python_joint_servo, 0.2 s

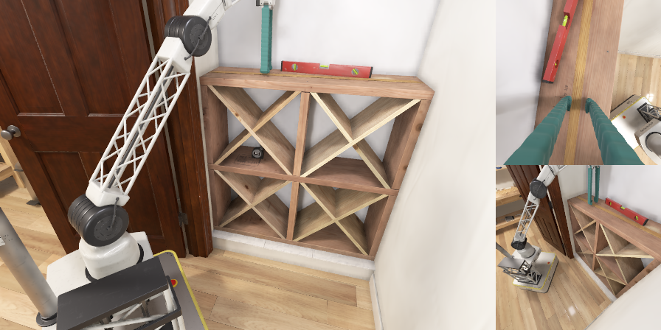R joints 71 37 30 0 112 -117, 364 -876 1193, 1 -2 -100, -72 69 -2, 50. Torso joints 204. Camera -794 -103 1447, 74 -43 -51, -50 -87 0
arm.servo_j([1.238, 0.645, 0.528, 0.003, 1.946, -2.040])
arm.gripper.move(0.050)
torso.move(0.204)

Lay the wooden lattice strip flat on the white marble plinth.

arm.servo_j([1.238, 0.662, 0.496, 0.011, 1.966, -2.039])
